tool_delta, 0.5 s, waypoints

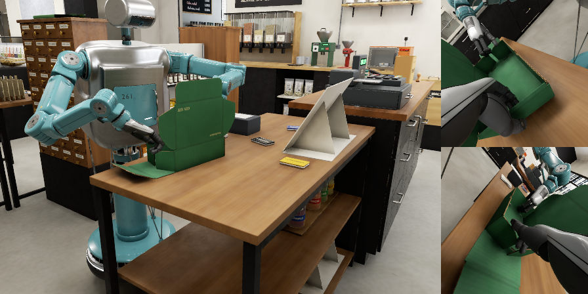R -247 377 1089, 14 98 -14, 86 -4 51, 0, tips 65 95 79, 22 70 100, 5 72 105. L -42 383 1287, 16 97 20, 62 -25 74, 29, tips 15 -25 124, 21 -67 125, 4 -70 125. Base. Camera 425, 0 30 95, 100 0 0

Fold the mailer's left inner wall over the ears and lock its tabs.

R504498517505502499500t500500500i501500502m499505505 L498496503517500505506t500504500i500495500m500497500 B500500500
